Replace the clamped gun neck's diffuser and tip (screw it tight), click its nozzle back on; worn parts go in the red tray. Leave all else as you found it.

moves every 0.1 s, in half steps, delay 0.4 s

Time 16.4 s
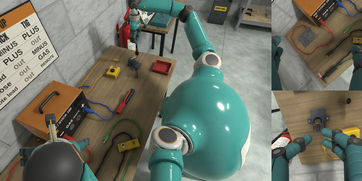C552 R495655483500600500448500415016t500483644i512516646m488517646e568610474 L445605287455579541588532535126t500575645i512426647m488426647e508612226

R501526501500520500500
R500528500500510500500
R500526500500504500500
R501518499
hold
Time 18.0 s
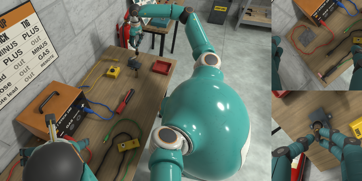C552 R496665483500600500422500438008t500487645i512513647m488512647e569613475 L445605287455579541588532535126t500575645i512426647m488426647e508612226

Rt500526483i500475488m500481488
R500500500500496500500t500534473i500468482m500475482
R499498499500480500500t500532475m500479486
R497498497500462500500i500468482
R496498499500454500500t500531477e496498499
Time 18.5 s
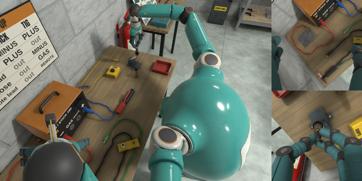C552 R496665484500600500422500438000t500493645i512512646m488502645e569613475 L445605287455579541588532535126t500575645i512426647m488426647e508612226

R497498497500454500500
R497498497500454500500
R497498497500452500500
R496498496500452500500
R497498497500458500500
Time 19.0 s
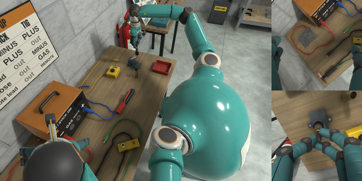C552 R496665484500600500441500419000t500495643i512512646m488497641e569614475 L445605287455579541588532535126t500575645i512426647m488426647e508612226

R497498497500474500500
hold
hold
R499498496500454500500t500529479i500470484m500484490
R497498494500408500500t500525484i500474487m500487493e499498499
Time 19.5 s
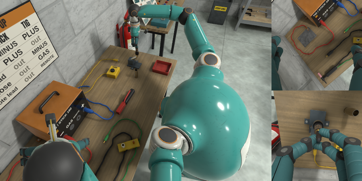C552 R495665483500600500476500403000t500495643i512512646m488497641e568615475 L445605287455579541588532535126t500575645i512426647m488426647e508612226

R499498493500390500500t500522486i500476488m500490494
R499498493500388500500t500520488i500478490m500491495
R501498493500390500500t500519489m500492495
R501498493500388500500t500518490i500479490m500492496
R503498494500388500500t500517490m500493496
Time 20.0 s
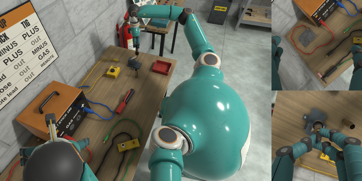C552 R495665483500600499513499401000t500495643i512512646m488497642e568615475 L445605287455579541588532535126t500575645i512426647m488426647e508612226

R503498494500390500500t500517491i500480491e503500500
R504498496500388500500t500516491m500493496
R506498497497388500500
R506498500497390500500
R506498500500390500500
